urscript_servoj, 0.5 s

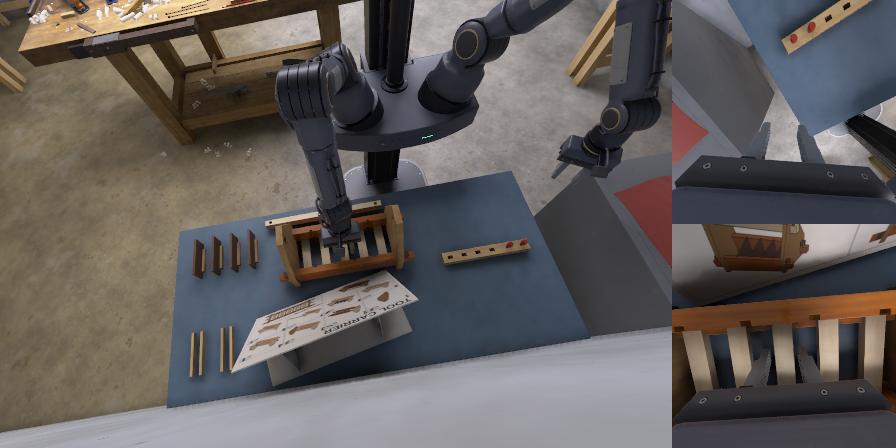R joints 0 54 -18 109 -33 6 21, 457 -261 24, 17 0 -99, 0 -100 1, 38. L joints 24 25 5 105 -29 47 -35, 421 358 191, 0 0 -100, -58 -82 0, 38. Torso joints 589. Base. Camera 794 -241 947, -43 -3 -90, 15 98 -10
servoj([0.0023, 0.9439, -0.3222, 1.8994, -0.5768, 0.1008, 0.3701]) # right
rq_move(167) # right
servoj([0.4107, 0.4374, 0.0869, 1.8314, -0.5102, 0.8249, -0.6066]) # left
rq_move(167) # left
set_torso([0.589])
set_base([0.000, 0.000, 0.0000])

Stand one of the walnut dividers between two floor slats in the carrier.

servoj([-0.0042, 0.8332, -0.3083, 1.9604, -0.5785, 0.1531, 0.3513]) # right
servoj([0.4110, 0.4362, 0.0869, 1.8329, -0.5101, 0.8242, -0.6067]) # left
set_base([0.000, 0.000, 0.0001])
